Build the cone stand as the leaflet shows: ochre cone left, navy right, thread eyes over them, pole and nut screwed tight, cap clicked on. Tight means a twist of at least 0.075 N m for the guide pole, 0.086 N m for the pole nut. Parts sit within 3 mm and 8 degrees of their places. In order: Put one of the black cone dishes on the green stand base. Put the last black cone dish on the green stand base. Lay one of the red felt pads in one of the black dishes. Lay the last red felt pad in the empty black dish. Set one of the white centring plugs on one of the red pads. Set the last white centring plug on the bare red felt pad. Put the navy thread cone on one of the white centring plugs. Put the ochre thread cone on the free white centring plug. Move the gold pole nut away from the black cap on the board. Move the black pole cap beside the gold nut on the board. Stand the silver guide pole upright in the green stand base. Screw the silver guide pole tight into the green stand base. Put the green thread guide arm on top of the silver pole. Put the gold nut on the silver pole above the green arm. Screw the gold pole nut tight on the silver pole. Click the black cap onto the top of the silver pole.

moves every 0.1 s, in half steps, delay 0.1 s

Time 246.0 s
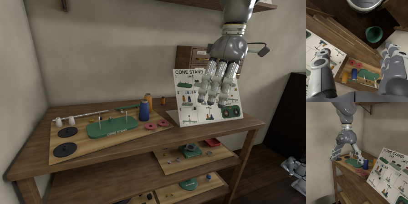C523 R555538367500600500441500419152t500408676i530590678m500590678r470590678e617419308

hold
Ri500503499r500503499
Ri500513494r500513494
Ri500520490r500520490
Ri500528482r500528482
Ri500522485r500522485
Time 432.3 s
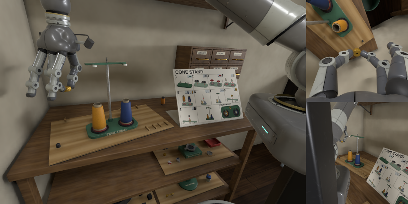C523 R425534368494600501482499402020t500477676i530594676m500520678r470598675e527454375

R512386523e515472482
R519420548e519480500
R529458577502502499500e526486520
R549486593
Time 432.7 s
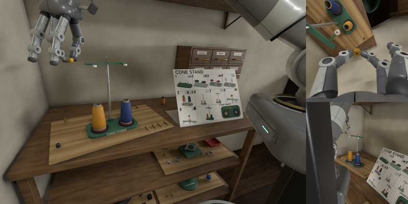C523 R429513376494600501482500402020t500477676i530594676m500520678r470598675e531447372

R567498593502502499500
R568482584500506500500
R556466576499508498500
R538466561499510498500
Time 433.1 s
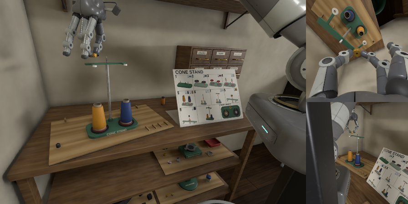C523 R442510396494600501479500402020t500477676i530594676m500520678r470598676e543441380

R523474547499508498500
R513490531499506498500
R509504518
R505510507
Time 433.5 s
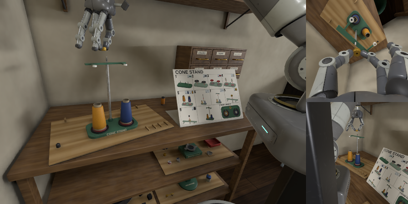C523 R447506405494600501474500404020t500477676i530594676m500520678r470598676e547439382

R500508500
hold
R500502500
hold
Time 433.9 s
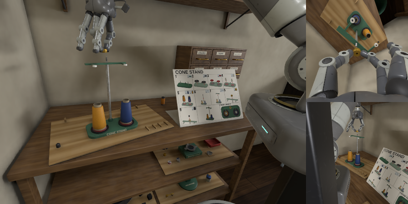C523 R448508405495600501474500404020t500477676i530594676m500520678r470598676e547440382

hold
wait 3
R508512499
R516524498e517496511
R513524502e513498512
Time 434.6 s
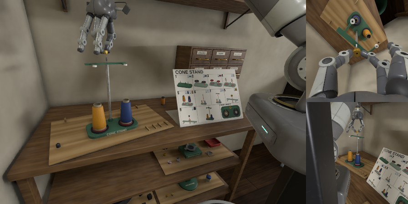C523 R449510405495600501474500404020t500477676i530594676m500520678r470598676e548439382

R504516501
R500510500
hold
hold
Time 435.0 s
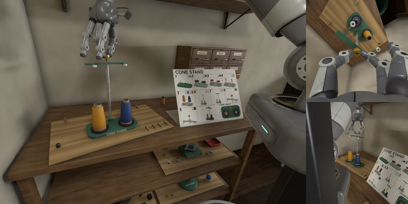C523 R450513405495600501474500404020t500477676i530594676m500520678r470598676e550439384

R500498500
hold
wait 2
R500508500499500496500
R500516500498500494500
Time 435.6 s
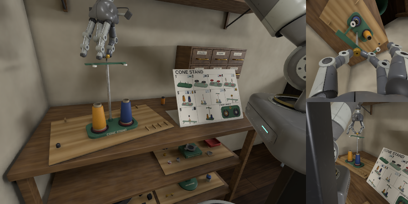C523 R450513405495600501474500404020t500477676i530594676m500520678r470598676e550439384

R498520501498500494500
R500516500500500494500
R500508500
hold
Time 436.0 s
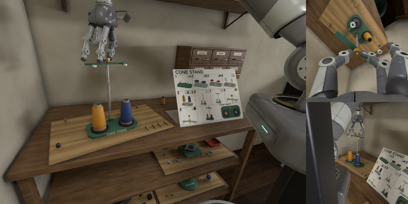C523 R450516405499600500474500404020t500477676i530594676m500520678r470598676e547442385

hold
hold
R500500500500542500500t500507498i500501500m500490497r500500499
R502500499500586500500t500510497m500486495
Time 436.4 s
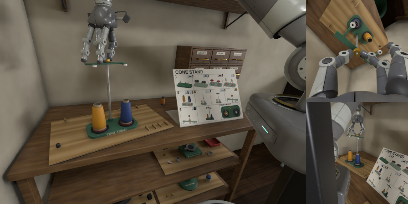C523 R450517405500600500474500404020t500477676i530594676m500520678r470598676e546442385

R501500497500600500500
R499500498500600500500m500485495r500497501e497496491
R500500500500598500500i500499500
R502500499500598500500
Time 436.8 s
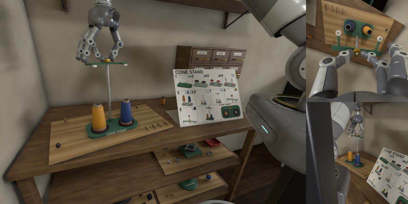C523 R450517405500600501417500444019t500478676i530595676m500520678r470597675e545441382

R501500497500600500500
R499500498500598500500
R500500500501598502500
R500500500501600502500e500496489
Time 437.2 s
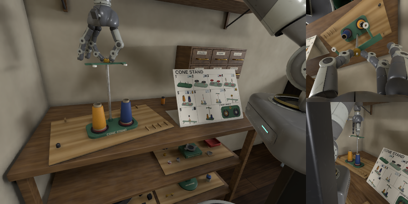C523 R450517405501600500401501516019t500478676i530594676m500520678r470595676e544439378

R501500497500600500500
R500500500498598501500
R499500498500598500500
R500500500500598500500
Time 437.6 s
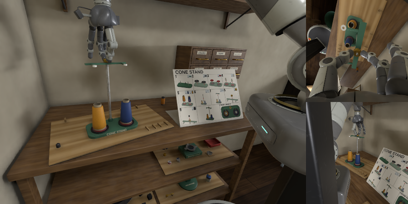C523 R450517405500600500440500580019t500479676i530594676m500520678r470595676e543438375

R499500498500600500500
R500500500501600502500e499494490
R500500500501598502500
R500500500500598500500
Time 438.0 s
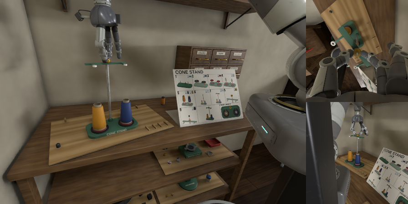C523 R450517405500600500513500599018t500479676i530594676m500520678r470595676e542438372

R499500498500598500500
R500500500500600500500
R500500500500598500500
R500500500500598500500
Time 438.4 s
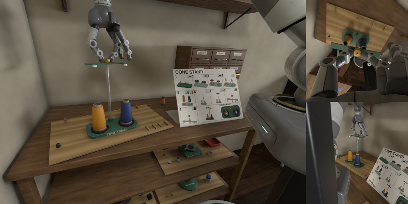C523 R450517405500600500578500563018t500479676i530594676m500520678r470595676e540437368

R500500500500600500500t500507498m500488496e496498489
R500500500500600500500t500503499m500495499
R500500500500596500500t500499500m500501500
R500500500502564499500t500498500m500502500
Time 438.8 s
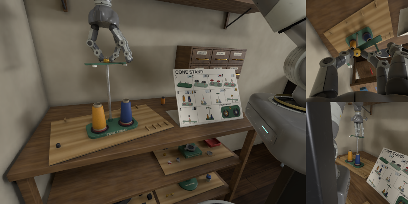C523 R450517406500600499600500492019t500478676i530594676m500521678r470595676e539437365

R499500498502524499500t500497500m500503500
Rt500496500m500504500
Rt500492500i500514493m500507500r500514493
Rt500494500i500517491m500505500r500520489
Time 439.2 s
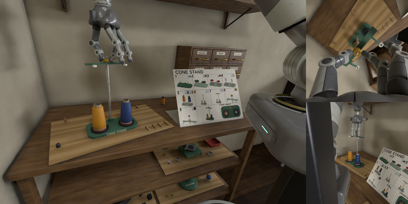C523 R449517405500600500593500463025t500475676i530594676m500524678r470595676e538436363

Ri500517490r500520488
Ri500516489r500516489
Ri500514489r500512491
Ri500511491r500508493
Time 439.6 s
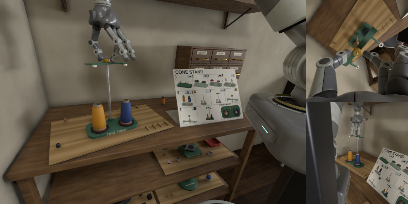C523 R449517405500600500593500463036t500470676i530613666m500529678r470616664e538436363

Rr500504496
Rr500501499
R502498499500492500500i500502499r500505496
R504494499500482500500r500505496
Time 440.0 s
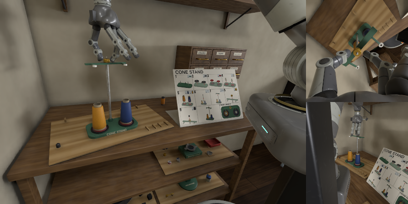C523 R449517405500600500593500464036t500470676i530624657m500529678r470620661e538436363

R504494499500456500500
R503498501500428500500
R501500502499412498500
R499500503499404498500e506506523
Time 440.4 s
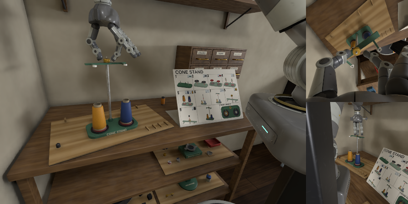C523 R450516405500600500600500496036t500470676i530625657m500529678r470624658e540436364

R498500501498400501500
R501500502498400501500r500502498
R500500500500402500500
R497500499500402500500
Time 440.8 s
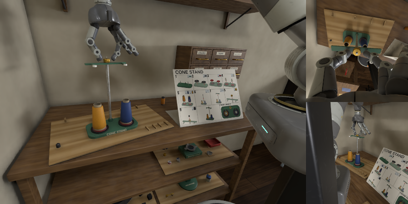C523 R450516406500600500575500566036t500470676i530625657m500529678r470623658e541437369

R500500500500400500500
R501500502500400500500
R500500500500402500500e507506521
R499500498500402500500
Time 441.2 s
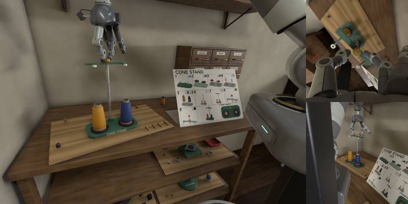C523 R450516406500600500508500600036t500470676i530625657m500529678r470623659e542437371

R500500500500402500500
R500498500498400501500
R500500500499400498500
R500500500500402500500
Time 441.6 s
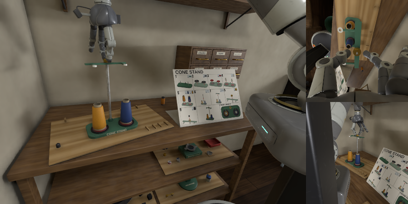C523 R450516405500600500437500577036t500470676i530625657m500529678r470623659e543438375

R499500498500402500500e505506520
R499500498500402500500
R500500500500400500500
R500500500500400500500
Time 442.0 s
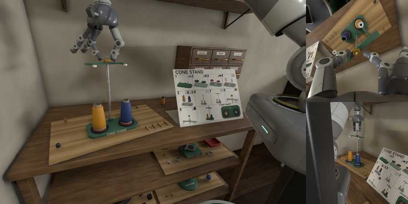C523 R449516405500600500401500512036t500470676i530625657m500529678r470623659e545439379

R500500500500402500500
R500500500500402500500
R502500499502400499500e504508518
R501500497500400500500
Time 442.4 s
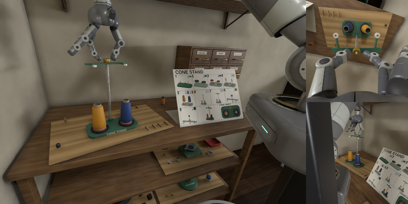C523 R449516405499600500420499440036t500470676i530625657m500529678r470623659e546440381

R500500500499402498500
R500500500500402500500t500501500m500498500r500502498
R500500500500402500500t500505500m500494500
R503500501500404500500
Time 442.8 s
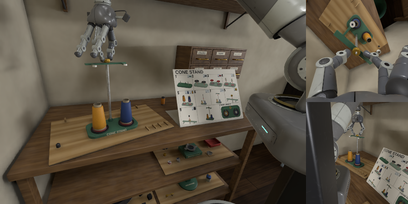C523 R449516405500600500485500401036t500470676i530625657m500529678r470623659e546442385

R500502500500420500500t500505500m500494500
R500504500500458500500t500505500m500494500
R500504500t500505500m500494500
R500504500500500500500t500501500m500494500e500504506
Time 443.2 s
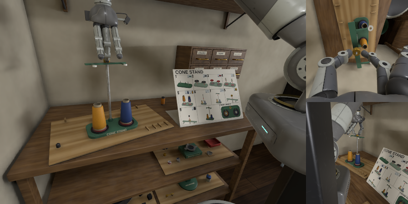C523 R450517405500600500540500408024t500475676i530625657m500522678r470622659e547443386

Rt500502499m500496498e502504506
Rt500506498i500497502m500491496r500500499
Rt500510496i500493506m500486494r500496503
Rt500510496i500492507m500485494r500493506
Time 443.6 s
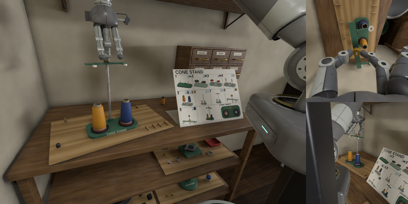C523 R450517405500600500540500408021t500476676i530624658m500520678r470621660e547444387

Rt500510497i500492506r500493505
Ri500492506r500495504
Ri500492506r500496503
Ri500492505r500494504
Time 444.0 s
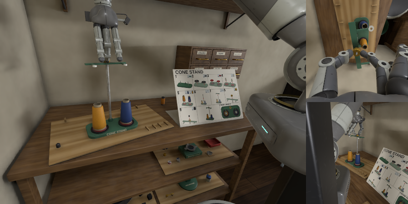C523 R450517405500600500540500408019t500477675i530614666m500519678r470612668e547444387

Ri500492505r500496502
R500500500500516500500
R500500500500556500500i500493504r500498501
R500500500500588500500i500494503r500494503
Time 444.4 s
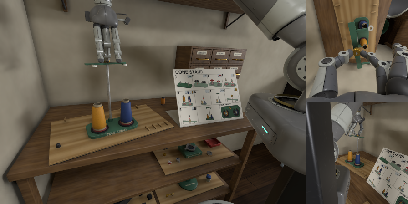C523 R450517405500600500535500406019t500477676i530606671m500519678r470606671e547443387

R500500500500598500500
R499500498500598500500i500496502e497494491
R500502500500600500500i500496502r500495502
R500502500500600500500
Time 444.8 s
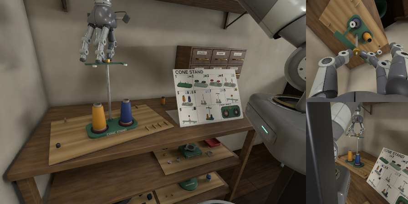C523 R449517405500600500466500406019t500476676i530600674m500519678r470601674e546442384

R499500498500598500500i500497501r500495502
R500500500500600500500
R500500500498600501500e497496492
R500500500498600501500
